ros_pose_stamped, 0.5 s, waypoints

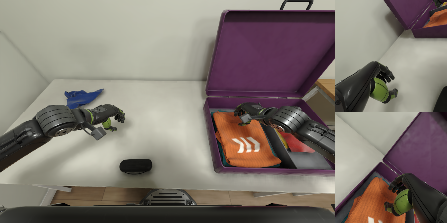R 430 -334 191, 11 -1 -99, 99 0 11, 35, tips 15 22 124, 21 72 125, 4 72 125, -13 72 122, -27 74 109. L 377 207 228, 8 -5 -100, -90 42 -10, 26, tips 15 -26 124, 21 -67 125, 4 -67 125, -12 -68 122, -27 -70 109. Base. Head 0 52. Camera 97 -1 675, 62 0 -79, 0 -100 0
right_pose: {position: {x: 0.4299, y: -0.3336, z: 0.1905}, orientation: {x: 0.705, y: 0.707, z: 0.036, w: 0.045}}
right_gripper: {position: 0.0348}
right_thumb: {thumb_x: 0.0151, thumb_y: 0.0218, thumb_z: 0.1243}
right_index: {index_x: 0.0208, index_y: 0.0716, index_z: 0.1252}
right_middle: {middle_x: 0.0039, middle_y: 0.0718, middle_z: 0.1251}
right_ring: {ring_x: -0.0127, ring_y: 0.0719, ring_z: 0.1217}
right_little: {little_x: -0.0272, little_y: 0.0739, little_z: 0.1095}
left_pose: {position: {x: 0.3768, y: 0.2068, z: 0.2281}, orientation: {x: -0.536, y: 0.843, z: -0.042, w: 0.023}}
left_gripper: {position: 0.0258}
left_thumb: {thumb_x: 0.0150, thumb_y: -0.0264, thumb_z: 0.1243}
left_index: {index_x: 0.0209, index_y: -0.0675, index_z: 0.1252}
left_middle: {middle_x: 0.0039, middle_y: -0.0670, middle_z: 0.1251}
left_ring: {ring_x: -0.0123, ring_y: -0.0677, ring_z: 0.1216}
left_little: {little_x: -0.0274, little_y: -0.0696, little_z: 0.1089}
base: {forward: 0.0000, left: 0.0000, turn_left: 0.000}
head: {pan: 0.001, tilt: 0.906}

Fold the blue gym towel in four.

right_pose: {position: {x: 0.4299, y: -0.3331, z: 0.1907}, orientation: {x: 0.705, y: 0.707, z: 0.035, w: 0.045}}
right_thumb: {thumb_x: 0.0149, thumb_y: 0.0211, thumb_z: 0.1241}
right_index: {index_x: 0.0210, index_y: 0.0722, index_z: 0.1253}
right_middle: {middle_x: 0.0040, middle_y: 0.0717, middle_z: 0.1250}
right_ring: {ring_x: -0.0125, ring_y: 0.0716, ring_z: 0.1211}
right_little: {little_x: -0.0271, little_y: 0.0741, little_z: 0.1095}
left_pose: {position: {x: 0.3767, y: 0.2073, z: 0.2279}, orientation: {x: -0.536, y: 0.843, z: -0.043, w: 0.023}}
left_thumb: {thumb_x: 0.0149, thumb_y: -0.0261, thumb_z: 0.1246}
left_index: {index_x: 0.0210, index_y: -0.0672, index_z: 0.1251}
left_middle: {middle_x: 0.0038, middle_y: -0.0671, middle_z: 0.1251}
left_little: {little_x: -0.0276, little_y: -0.0691, little_z: 0.1092}
base: {forward: 0.0042, left: 0.1508, turn_left: 0.006}
head: {pan: -0.001, tilt: 0.907}
